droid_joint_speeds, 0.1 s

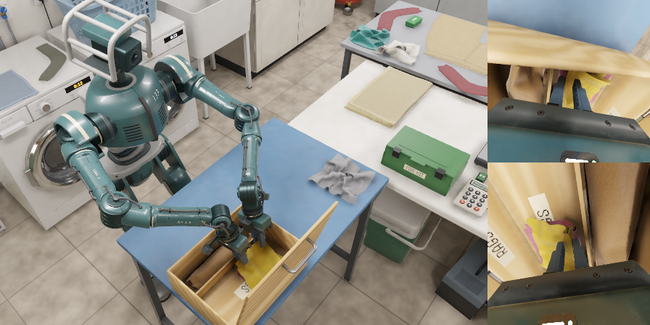R joints 84 17 -101 66 80 -61 -36, 610 -68 862, 28 10 -96, -96 2 -28, 17. L joints 79 9 -93 60 73 -66 -36, 611 20 860, 28 -10 -96, 96 0 28, 17. Torso joints 397. Base. Camera 1146 -596 2084, -48 50 -72, 75 66 -4

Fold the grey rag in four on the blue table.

[0.06, 0.06, 0.02, 0.14, 0.00, -0.06, 0.06, 0.84, 0.05, 0.05, 0.02, 0.11, 0.00, -0.06, 0.04, 0.84, 0.000, 0.000, 0.000, 0.00]
